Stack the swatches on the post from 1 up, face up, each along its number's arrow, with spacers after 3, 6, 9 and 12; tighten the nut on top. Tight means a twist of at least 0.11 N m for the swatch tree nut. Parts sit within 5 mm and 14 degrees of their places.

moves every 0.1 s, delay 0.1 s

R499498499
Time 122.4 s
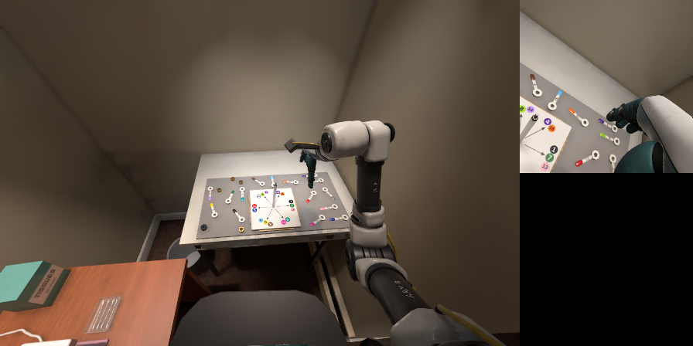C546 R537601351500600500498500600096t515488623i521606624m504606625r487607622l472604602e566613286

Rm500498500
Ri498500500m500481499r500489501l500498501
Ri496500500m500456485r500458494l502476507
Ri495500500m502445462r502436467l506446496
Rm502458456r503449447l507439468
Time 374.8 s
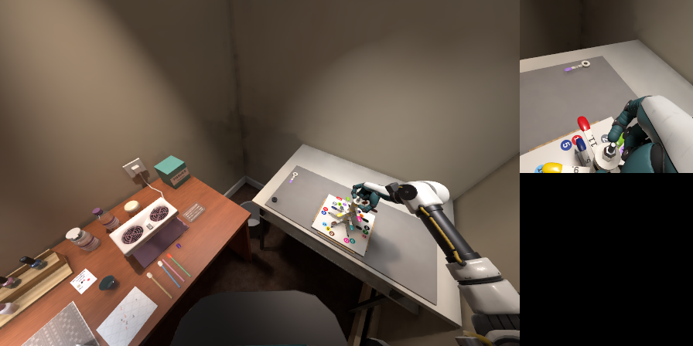C546 R592642348459591492490504599021t517522607i517571607m506544565r490541558l478541553e609601247

R501495500t500501499m500500506r500500502
R504488500r500500502l500500504
R510481500501500500500r500500502l501500502
R517476501502500501500m500500501r500500502
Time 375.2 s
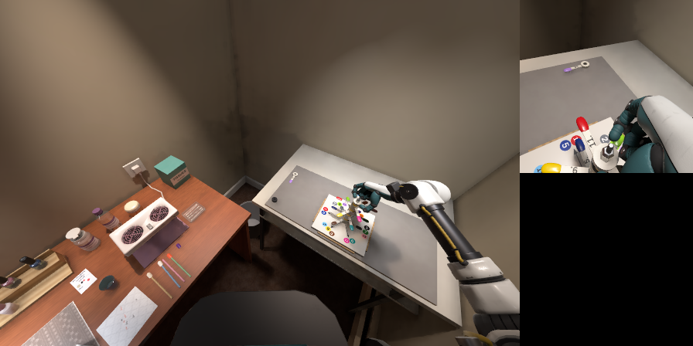C546 R593641348459591492490504599021t517522606i517572608m506544573r490541562l478539558e609600247

R519476501503500501500r500500502l501500501
R515476501r500500502
R508482500
R502489500r500499501
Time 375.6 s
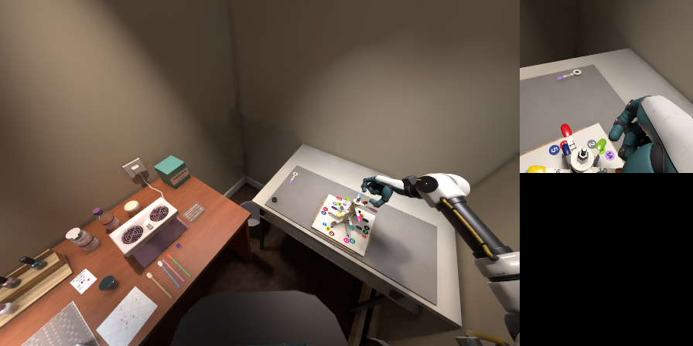C546 R600633349458591495490501599021t517522606i517572608m506544574r490541565l479539560e615591247

hold
hold
hold
hold
B502499506
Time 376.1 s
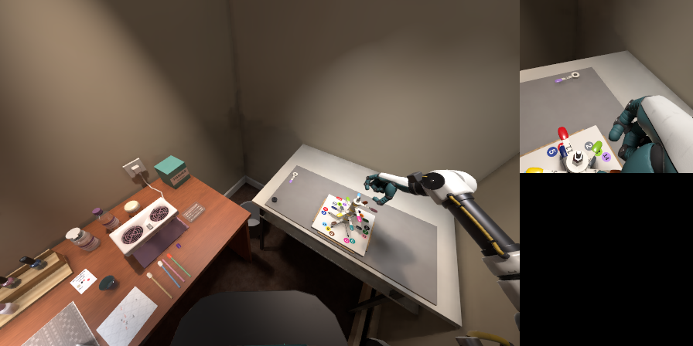C546 R600630349458591495490501599021t517522606i517572608m506544574r490540566l479539560e616589247

B506496517
B511493531
R500500503500500500500 B515491543
B520489554
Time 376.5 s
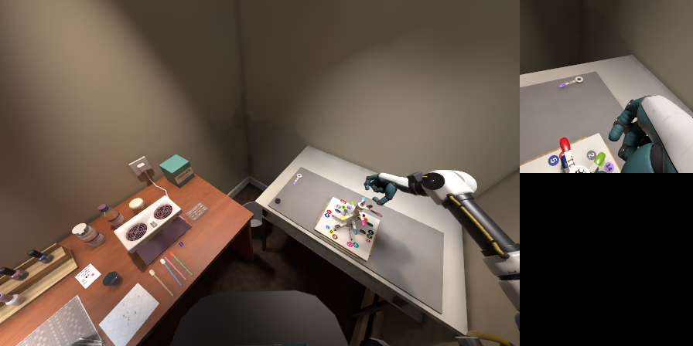C545 R601630349458591495490500599021t517522606i517572608m506544574r490540566l479539560e617589248

B523487562
B526486570
B527485575
B529484580
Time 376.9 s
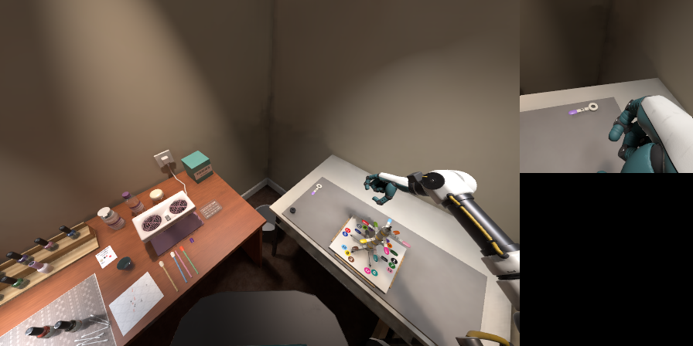C546 R600630349458591495490500599021t517522606i517572608m506544574r490540566l479539560e616589247

B529484579
B529485578
B528485575
B525486570
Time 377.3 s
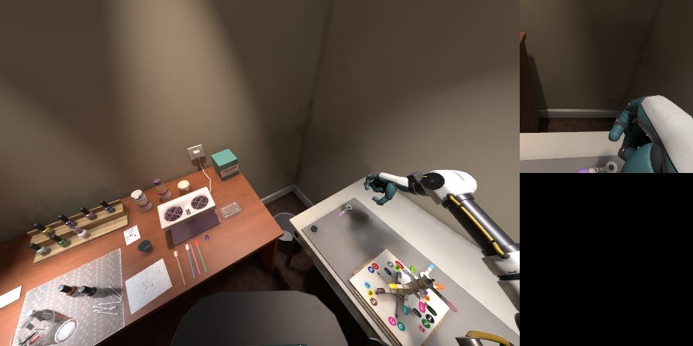C546 R600630349458591495490501599021t517522606i517572608m506544574r490540566l479539560e616589247

B523487563
R499498498 B519490554
B515492543
B511493531
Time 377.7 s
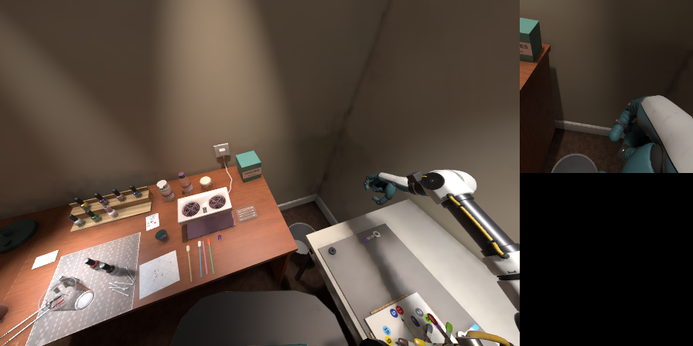C546 R600630348458591495490501599021t517522606i517572608m506544574r490540566l479539560e616589246

B507496518
hold
hold
hold
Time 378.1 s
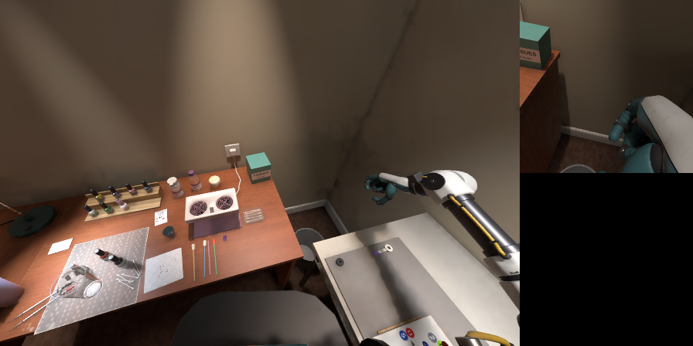C546 R600630348458591495490501599021t517522606i517572608m506544574r490540566l479539560e616588246

hold
hold
hold
hold
